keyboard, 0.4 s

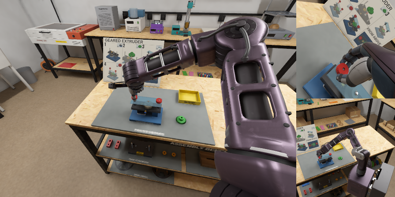R -64 363 417, 1 100 -1, -9 1 100, 20, tips 13 24 104, 21 56 105, 5 56 105, -8 34 51, -18 33 45. Base. Head -24 42. Camera 493, 0 67 75, 100 0 0

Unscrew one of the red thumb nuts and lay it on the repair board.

> r1 w1 q43 x14 thumb -1 -9 5 index 0 3 2 middle 0 4 2 ring 0 1 -2 little 0 1 -2
